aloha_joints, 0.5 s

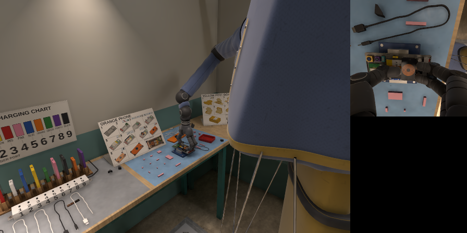R joints 75 71 -120 119 -51 -26 -19, 460 -458 40, 2 -1 -100, -87 50 -2, 32, tips 0 -29 159, 15 26 160, -15 25 160. Torso joints 918. Base. Camera 155 648 676, 30 -89 -33, -95 -30 -5
[1.313, 1.231, -2.099, 2.075, -0.896, -0.450, -0.334, 0.21, 0.000, -0.029, 0.159, 0.015, 0.026, 0.160, -0.015, 0.025, 0.160, 0.918, 0.000, 0.000, 0.000]

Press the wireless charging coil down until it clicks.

[1.316, 1.235, -2.096, 2.089, -0.905, -0.455, -0.324, 0.23, 0.000, -0.029, 0.159, 0.015, 0.028, 0.160, -0.015, 0.027, 0.160, 0.918, 0.000, 0.000, 0.000]
